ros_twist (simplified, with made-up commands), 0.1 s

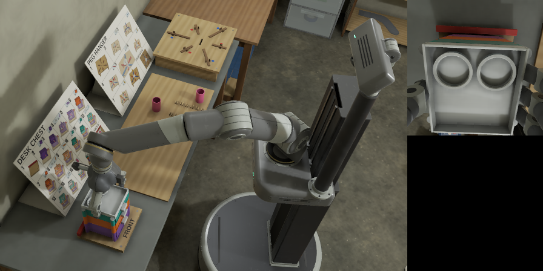R 681 237 186, 1 0 -100, -27 -96 0, 106, tips 0 -67 176, 30 62 178, 0 62 178, -30 63 178. Base. Camera 458 1107 1608, -6 -63 -77, -100 -3 9

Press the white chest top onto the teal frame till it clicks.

twist: {linear: {x: 0.000, y: -0.003, z: -0.033}, angular: {x: 0.00, y: 0.00, z: 0.00}}
gripper: {position: 0.091}
thumb: {thumb_x: 0.000, thumb_y: 0.000, thumb_z: 0.000}
index: {index_x: 0.000, index_y: 0.000, index_z: 0.000}
middle: {middle_x: 0.000, middle_y: 0.000, middle_z: 0.000}
ring: {ring_x: 0.000, ring_y: 0.000, ring_z: 0.000}
cmd_vel: {linear: {x: 0.000, y: 0.000}, angular: {z: 0.00}}
